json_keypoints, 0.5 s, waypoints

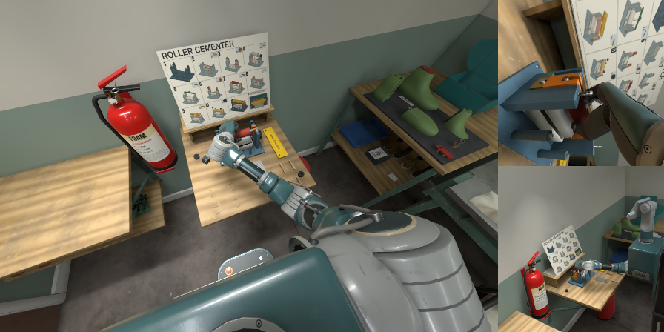R 623 -136 103, 26 -62 -74, 97 15 21, 29, tips 14 24 124, 24 67 126, 6 68 125, -10 43 56, -22 42 51. Base. Head -19 59. Camera 118 -24 690, 48 -16 -86, -32 -95 0
{"arm": {"points": [591.5, -61.2, 191.0, 599.4, -139.7, 97.4, 646.2, -132.3, 107.6], "thumb": [14.5, 24.1, 123.9], "index": [23.7, 67.0, 125.6], "middle": [5.7, 68.3, 125.3], "ring": [-9.9, 43.0, 55.8], "little": [-21.9, 41.8, 50.7]}, "base": [0.0, 0.0, 0.000], "head": [-0.328, 1.033]}

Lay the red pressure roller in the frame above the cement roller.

{"arm": {"points": [591.8, -61.7, 189.2, 605.9, -139.1, 96.8, 640.6, -133.5, 104.5], "thumb": [14.5, 23.0, 123.9], "index": [23.6, 68.0, 125.6], "middle": [5.7, 69.3, 125.3], "ring": [-10.3, 42.4, 55.9], "little": [-21.3, 41.3, 51.1]}, "base": [0.1, 0.0, 0.000]}
